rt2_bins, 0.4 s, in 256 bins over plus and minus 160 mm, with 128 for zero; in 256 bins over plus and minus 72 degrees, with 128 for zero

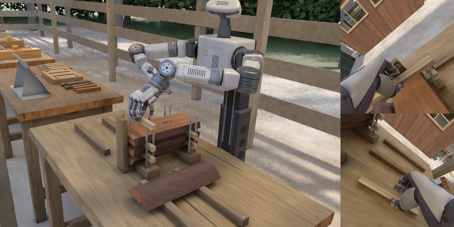R 472 -121 53, 5 5 -100, 100 -5 5, 27, tips 15 26 125, 21 68 125, 4 68 125, -12 68 122, -27 71 109. L 712 190 227, 9 -6 -99, -99 7 -10, 15, tips 15 -31 124, 21 -61 126, 4 -61 125, -13 -60 121, -28 -57 109. Base. Camera 1320 1205 688, -57 -74 -35, -80 60 3

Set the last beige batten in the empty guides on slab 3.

0 128 127 122 128 128 128 182 128 128 128 128 128 128 128 128 128 128 128 128 128 128 128 128 127 123 128 128 128 255 127 128 128 128 128 128 128 128 128 128 128 128 129 127 129 128 128 128
